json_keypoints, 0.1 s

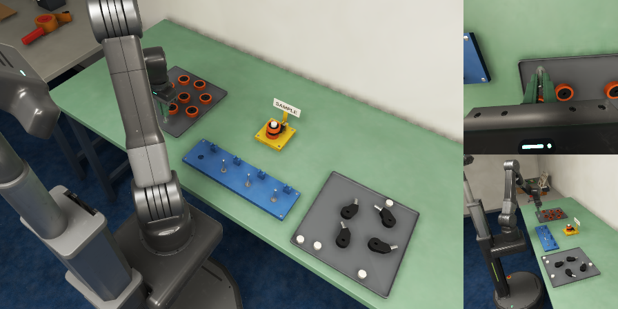R 387 289 98, 0 0 -100, 2 100 0, 7. Base. Camera -233 -420 982, 52 35 -78, 57 -82 1
{"arm": {"points": [386.3, 289.2, 218.3, 386.3, 276.0, 98.3, 386.8, 303.0, 98.3]}, "base": [0.0, 0.0, 0.000]}

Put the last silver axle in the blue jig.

{"arm": {"points": [375.5, 237.1, 219.7, 375.5, 226.7, 99.7, 375.9, 246.7, 99.7]}, "base": [0.0, 0.2, 0.000]}
